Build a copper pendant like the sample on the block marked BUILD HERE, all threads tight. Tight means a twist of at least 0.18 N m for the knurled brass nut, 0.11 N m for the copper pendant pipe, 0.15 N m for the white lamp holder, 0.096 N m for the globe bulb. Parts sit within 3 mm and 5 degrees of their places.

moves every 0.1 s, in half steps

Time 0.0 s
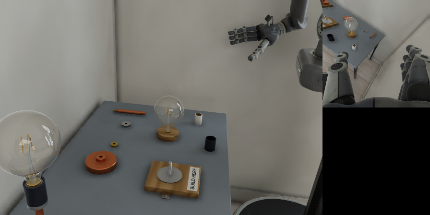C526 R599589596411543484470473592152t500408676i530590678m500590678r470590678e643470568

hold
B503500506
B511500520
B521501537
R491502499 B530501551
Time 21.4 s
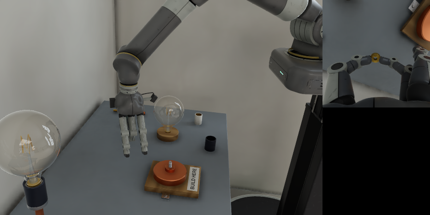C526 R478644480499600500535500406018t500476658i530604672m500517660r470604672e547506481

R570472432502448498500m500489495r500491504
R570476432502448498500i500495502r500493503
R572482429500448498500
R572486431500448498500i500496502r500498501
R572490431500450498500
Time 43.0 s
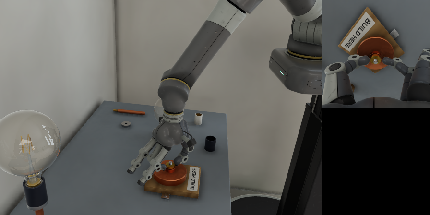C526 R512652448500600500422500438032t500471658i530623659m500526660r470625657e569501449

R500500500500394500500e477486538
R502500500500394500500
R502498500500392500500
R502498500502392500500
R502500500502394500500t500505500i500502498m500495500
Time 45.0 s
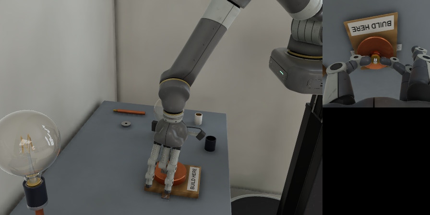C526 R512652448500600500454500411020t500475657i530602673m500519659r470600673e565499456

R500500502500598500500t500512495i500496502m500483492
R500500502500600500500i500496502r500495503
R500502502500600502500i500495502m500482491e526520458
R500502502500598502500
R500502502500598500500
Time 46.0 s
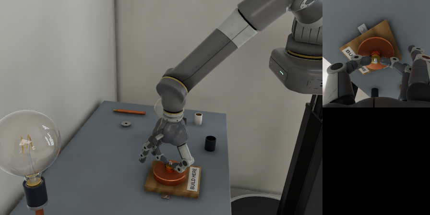C526 R512652449500600500433501574020t500476657i530594676m500519660r470595676e579511436

R502502502502598500500
R502502502500598502500
R502502502500600502500e527534469
R502502502500600500500
R502502500500594500500
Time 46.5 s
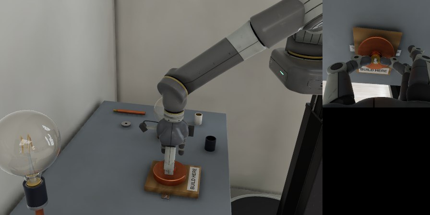C526 R512652449500600500522500598020t500476657i530594676m500519660r470595676e586520427

R502502500500576500500e518532480
R502502500500560500500
R500502500500552500500
R500502502500550500500
R502502500500550500500
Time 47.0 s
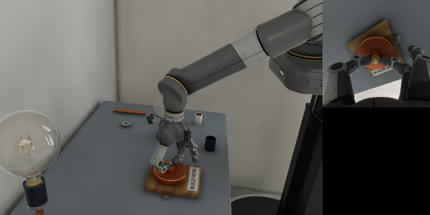C526 R513652449499600500571501570019t500476657i530594676m500519660r470595676e590526423

R502502500500552498500e511526489
R502502500500552498500
R500502500502546500500
R500502502502526500500
R500502502500508500500
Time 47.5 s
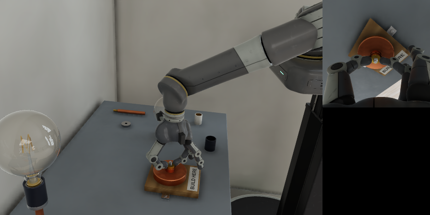C526 R513651448500600500592500540019t500476657i530594676m500518660r470595676e593531421

R500504502
hold
R500500500
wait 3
Rt500509496m500486493
Rt500503499m500494498
Rt500499500m500501500
Rt500498500m500502500
Rt500496500m500503500
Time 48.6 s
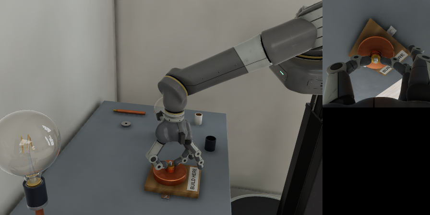C526 R513651448500600500592500540022t500475657i530594676m500520660r470595676e593531421

Rt500495500m500504500
Rt500494501i500514493m500507500r500514493
Rt500498500i500517491m500505500r500517491
Ri500517490r500520487
Rt500501500i500516489r500515490
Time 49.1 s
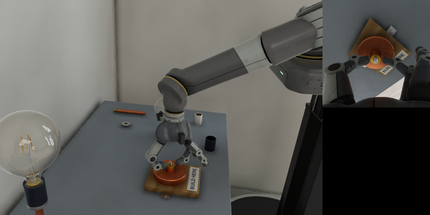C526 R513651448500600500592500540033t500471657i530612667m500527660r470613666e593531421

Ri500513490r500513490
Ri500509492
Ri500505496r500504496
Rr500502498
hold
hold
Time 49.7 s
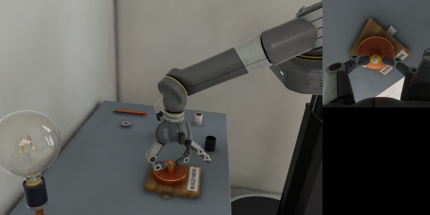C526 R513651448500600500592500540032t500471657i530624657m500527660r470624657e593531421

hold
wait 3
R500500500500458500500
R500502502500414500500
R498502502500398500500e480466518
R498500502500398500500
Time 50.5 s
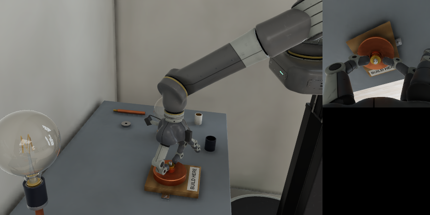C526 R512652449500600500551500586032t500471657i530624657m500527660r470624657e590526424

R500498500500398500500
R498498500500398500500
R498500500500398500500e480468522
R498500500500406500500
R500500500502444500500
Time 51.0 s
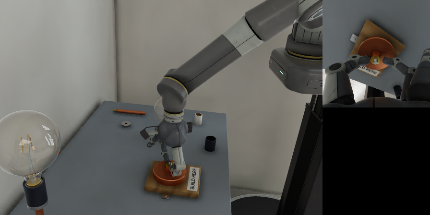C526 R512652448500600500463500593032t500471657i530624657m500527660r470624657e583516430

R500498500500482500500
hold
Rt500504500m500496500
Rt500505500m500495500
Rm500495500
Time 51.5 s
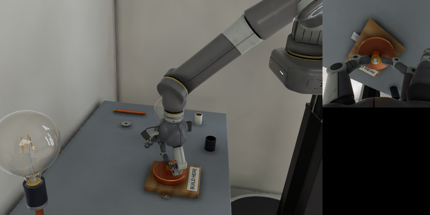C526 R512652448500600500460500592025t500474658i530624657m500523660r470624657e583515431

Rt500503500m500495500
Rt500498500m500495500
Rt500500499m500496498r500499501
Rt500505497i500496503m500490494r500494505
Rt500511495i500493506m500484491r500493506
R502500498500506500500t500511495i500493506m500483490r500492506
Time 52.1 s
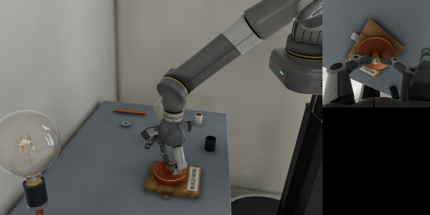C526 R512652449500600500461500592022t500476657i530620661m500521660r470619662e583515431

R502500498500534500500t500512495i500492506m500481490r500492506
R502500500500566500500i500492506r500492506
R502500500500582500500t500511495i500492506m500479489r500492505
R498502498500584500500i500492505r500492505e522534476
R496502500500584500500t500512494i500492505m500481490r500492505
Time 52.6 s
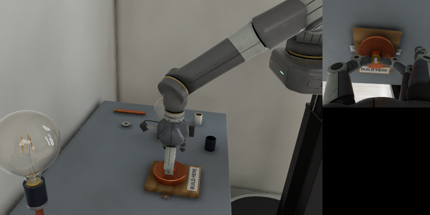C526 R513651448500600500523500597020t500477656i530607670m500520660r470607670e587520426

R500502500500584500500t500511496r500492505
R502502500500584500500i500494503r500492504
R502504500500584500500e519536482
R500506500500584500500t500511495i500496502r500495502
R500506500500578500500i500496502r500496502
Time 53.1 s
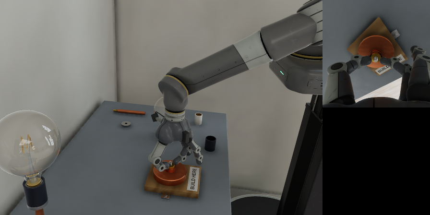C526 R513651448499600500585500553020t500476658i530600674m500520660r470597675e592528422

R498508502500550500500
hold
R500508504i500497501
hold
R500500500500500500500
hold
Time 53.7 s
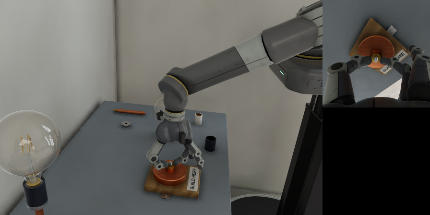C526 R513651448499600500591501541019t500477657i530595676m500519660r470594677e593530421

hold
hold
R500500500
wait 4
Rt500505498m500491496
Rt500499500m500500501
Rt500498500m500502500
Rt500497500m500503500
Rt500495500m500505500
Ri500510495m500506500r500510495
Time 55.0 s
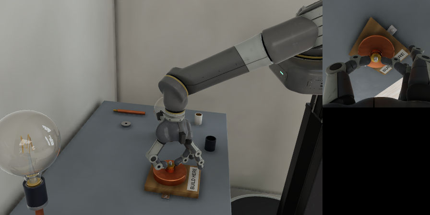C526 R513651448499600500591501540027t500473657i530595676m500523660r470595676e593530421

Ri500519490r500519490
Ri500520488r500519489
Ri500514490r500515490
Ri500510492r500510492
Ri500511490r500509492
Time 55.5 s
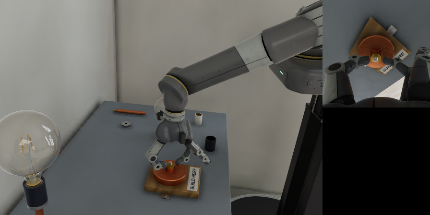C526 R513651448499600500591501540032t500471657i530617664m500527660r470619662e593530421

Ri500510492r500507494
Ri500505496
Ri500504496
hold
R500502502500474500500i500502498
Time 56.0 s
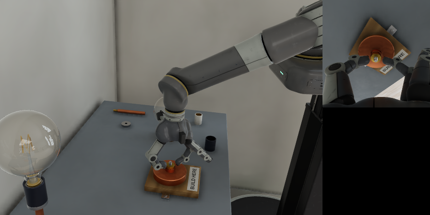C526 R513651448499600500590501543032t500471657i530621660m500527660r470625657e593530421

R500506504502432498500i500504496
R498506504502406498500
R498502502500398500500e476468520
R498500502500398500500i500503497
R500498500500400500500
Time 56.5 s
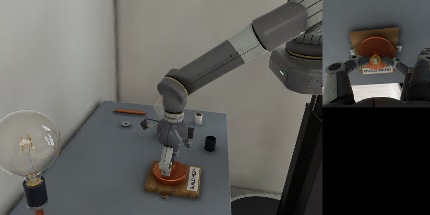C526 R513652449500600500522500598032t500471657i530621660m500527660r470625657e587522426

R498498500500398500500e478466524
R498500502500400500500i500503497
R500500500500426500500
R500498500500468500500
Ri500503497
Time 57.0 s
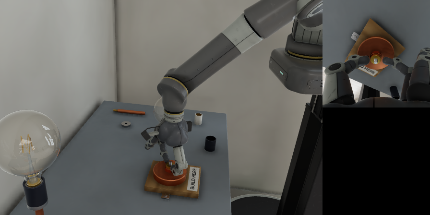C526 R512652449500600500460500592032t500471657i530620661m500527660r470625657e582514431

Rt500501501i500505496m500499500
Rt500505501m500495500
R500500500
Rt500505500m500495500
Rt500499500m500495500
Rm500499499
Rt500503497i500499500m500492496r500498502
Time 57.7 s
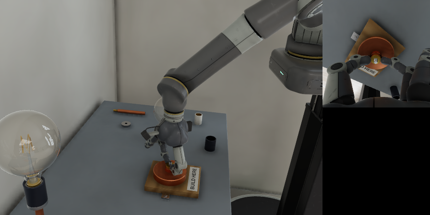C526 R512652449500600500461500592025t500474659i530623659m500521661r470625657e583515431

Rt500509495i500496503m500486492r500494505
Rt500511494i500493506m500482491r500491508
R500500500500520500500i500494505m500484492r500492507
R500500500500554500500t500511496i500495504m500482492r500492506
R502500500500576500500i500495503r500492506
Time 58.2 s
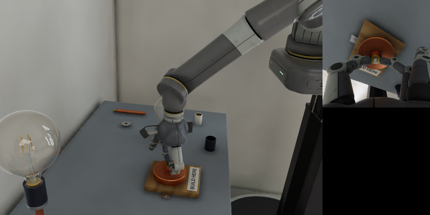C526 R512652449500600500479500598019t500476657i530613667m500519659r470614666e584516430

R504502500500582500500t500511496i500496503m500482491e522532476
R502504500500584500500r500498501
R502506500500584500500
R502508500500584500500e520538478
R504508498500582500500r500497502e518538480
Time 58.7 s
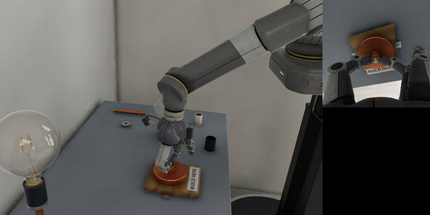C526 R513651449500600500554500584019t500477657i530608670m500519659r470608670e589524424

R502508498500582500500r500495503e517538482
R502508498500584500500e515538485
R502510500500562500500e511530489
R500510500500528498500
R500508502500508498500
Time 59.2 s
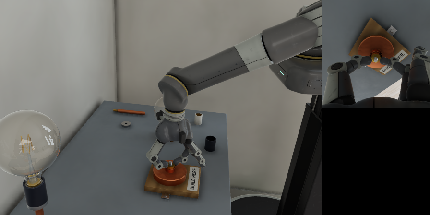C526 R513651448500600500592500540020t500476657i530608670m500519659r470603673e593530421

Rr500498501
R500500500
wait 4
R500500500
hold
hold
hold
R500504502t500507497m500487494r500499500
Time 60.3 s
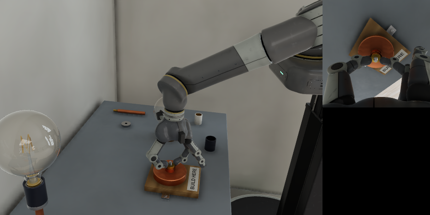C526 R513650448500600500592500540019t500477658i530608670m500519660r470601674e593530421

R500508502t500502499m500497499r500499500
Rt500499500m500501500r500501500
R500508502t500497500m500503500
Rt500496500m500504500
R500506502500496500500t500494501i500502499m500507501r500502499
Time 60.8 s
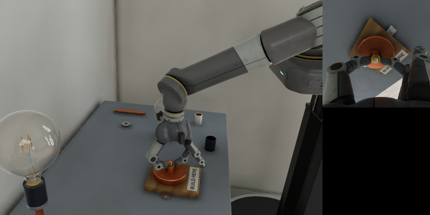C526 R513651448500600500592500540024t500474657i530608670m500521660r470602674e593531421

R500502500500472500500t500495501i500508494r500509494
R500500500500446500500t500497500i500511491r500510493
R500500502500426500500t500499500i500512490m500501500r500515489
R500502502500418500500t500501500i500509492r500514489e485476513
R498500502500424500500i500506495r500511491
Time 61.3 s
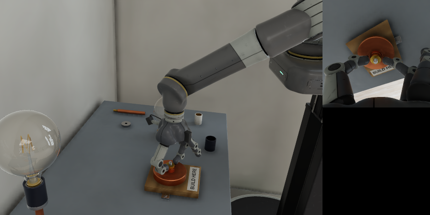C526 R513652448500600500559500581033t500470658i530621660m500526660r470618663e589525424

R500500500500436500500
R498500500500462500500r500503497
Ri500501499
Rr500501499
Rt500504500m500496500
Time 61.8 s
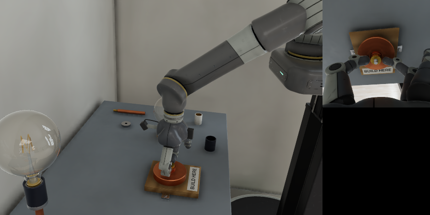C526 R512652448500600500532500595032t500471658i530624657m500526660r470624657e587522426

Rt500505500m500495500
Rm500495500
Rt500499500m500495500
Rt500499500m500499500
Rt500503498i500497503m500492496r500497503
R500500500t500509495i500493506m500486492r500494505
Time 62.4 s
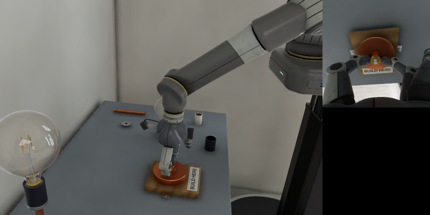C526 R513652449500600500532500595025t500474658i530624657m500522661r470624657e587522426

Rt500512494i500493506m500481489r500493506
R500498500500504500500t500511495i500492506r500492506
R500498500500522500500t500512495i500492506m500480490r500492506
R500498500500544502500i500492506r500492506
R502500498500554502500i500492505r500492505
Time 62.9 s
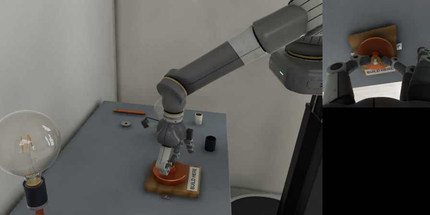C526 R512652449500600500548500588024t500474658i530612667m500522661r470612667e588524425

R504502498500556500500i500492505m500479489r500492505
R508502495498556498500i500492505m500479488r500492505e515524487
R509502493498556500500t500513493i500492505r500492505
R511502489498556500500i500492504r500492504
R511502485498552498500
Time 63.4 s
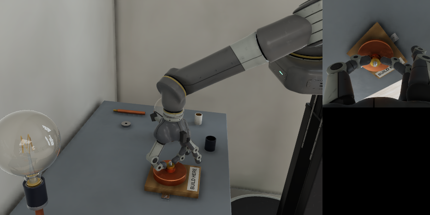C526 R512652450499600500585500552024t500474659i530600674m500521661r470600674e591529422

R507502485500532498500
R505500490500512500500i500497501m500481489r500497501
hold
hold
R500500500500500500500
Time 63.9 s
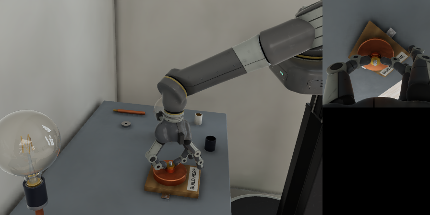C526 R512652450500600501592500539023t500474659i530595676m500521660r470595676e592531421

hold
hold
R502500498
R500500500
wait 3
R502500496500498500500t500509495m500486493
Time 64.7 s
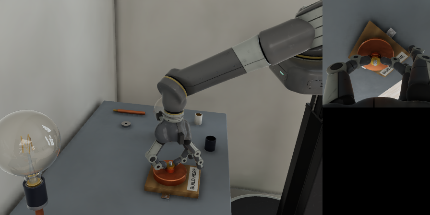C526 R512652450500600501592500539023t500474659i530595676m500521660r470595676e592531422

R503500492t500503499m500496498
Rt500499500m500501500
Rt500497500m500502500
R501500494t500496500m500504500
R502500498500498500500t500495500m500504500
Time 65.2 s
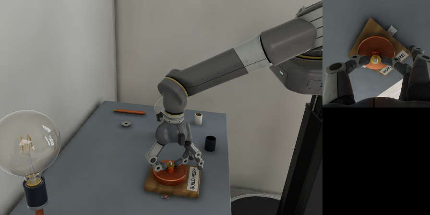C526 R513652448500600500592500540029t500472658i530595676m500523660r470595676e593531421

R500500502500486498500t500498500i500508496m500504500r500508496
R498500504502474498500i500517491r500519490
R498500502502468498500t500501500i500517490r500520488
R500498500502468496500i500516489r500518488
R500498502502472496500i500514490r500512491
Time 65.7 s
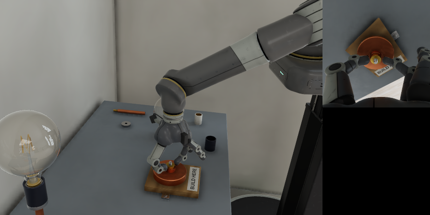C526 R513652448502600502578497562033t500471658i530615664m500526661r470618662e591529423

R500500502502476498500r500508493
R500500500502482498500i500506495
R500498500500488500500r500502498
Ri500502498
Ri500504496r500501499
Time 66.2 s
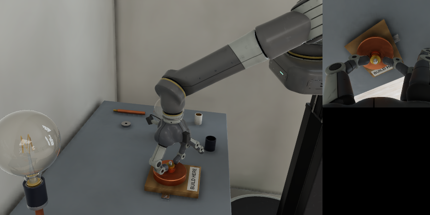C526 R513652449503600503570496571032t500471658i530621660m500527661r470624657e589527423

hold
Rt500505500i500503497m500494500
hold
R500500500t500505500m500494500
Rt500499499m500494499
Rt500505497i500502498m500490495r500498502
Rt500511494i500499501m500481490r500495504
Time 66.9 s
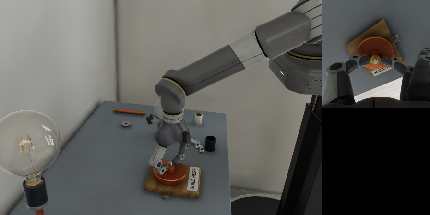C526 R513652449503600503570496571026t500472659i530621661m500521661r470624657e590527423

Rt500517491i500495504m500475484r500493506
Ri500493505r500492506
Rt500518491i500492506m500473484r500492506
Ri500492505r500492506
Ri500492505r500492505
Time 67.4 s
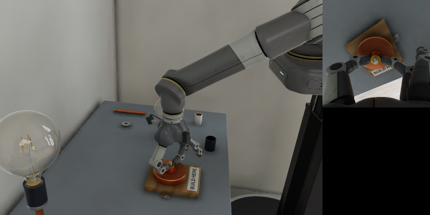C526 R513652449502600503570496571025t500473659i530611668m500522661r470613666e590527423

Ri500493504r500492505
Ri500492504r500492505
Rt500509496i500498501m500485493r500498501
Rt500499500i500504498m500499500r500505497
Rt500498500m500501500
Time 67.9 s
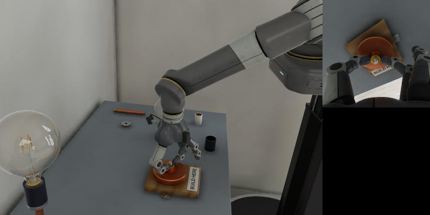C526 R513652449503600503570496571025t500473659i530604672m500522661r470606670e590527423

Rt500497500m500503500
Rt500496500m500505500r500501499
R500498500498498500500i500501499m500505500r500501499
R500498500498498502500t500499500i500509494r500508495
R500498502498500502500t500501500i500513491m500501499r500510493
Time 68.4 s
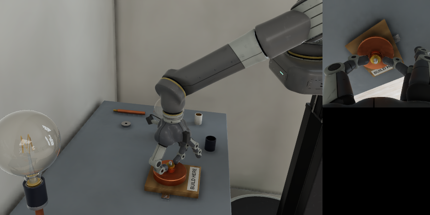C526 R513652449502600502570497572034t500469658i530610668m500527661r470612666e590527424

R502498500498502502500i500512491r500510492
Rr500507494
Ri500505496r500505496
hold
Rt500505500i500503497m500495500r500502499
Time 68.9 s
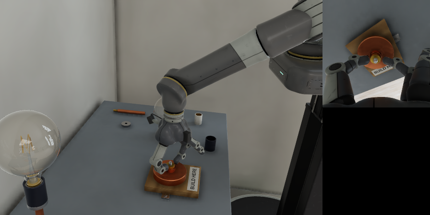C526 R513651448501600501570498571033t500471658i530622659m500527660r470624657e590526424

hold
Rm500495500
Rt500499499m500495499
R500500502m500495499
Rt500502498i500503497m500496498r500501499
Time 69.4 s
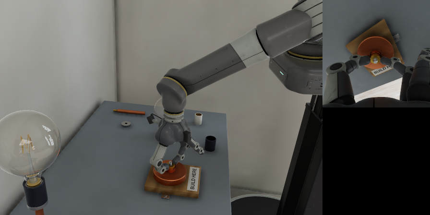C526 R513652449501600501570498571024t500473658i530621660m500520660r470623658e590526424

Rt500509496i500499500m500487494r500498502
Rt500512495i500495504m500484491r500494505
Rt500507497i500492506m500489495r500490508
Rt500507496i500494504m500489494r500490507
Rt500509496i500496502m500486493r500494505
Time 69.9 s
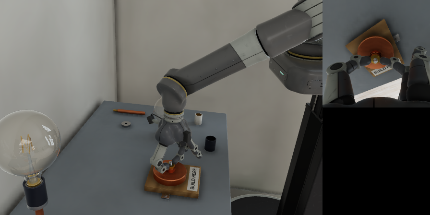C526 R513651449501600501570498571021t500475657i530607671m500519659r470609669e590526424

Rt500510495m500484491r500498502
Rt500512494i500503498m500481489
R500500500500504500500t500514493i500504497m500478487r500499500
R500502500500510500500
R500502500500516500500t500516492m500476486
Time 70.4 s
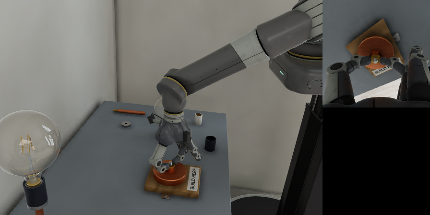C526 R513651448501600501573498568020t500475657i530603674m500519659r470603673e590526423

R500502500500522500500i500505497e505516493
R500502500500528500500
R500504500500530500500
R500504502500528500500
R500504502500524498500
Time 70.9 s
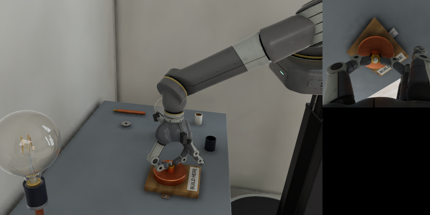C526 R513651448501600501587499549020t500476657i530608670m500519659r470602674e592529422

R500504502500518498500
R500504502500514500500
R500504502500510500500
R500504502500506500500
R502504500500504500500
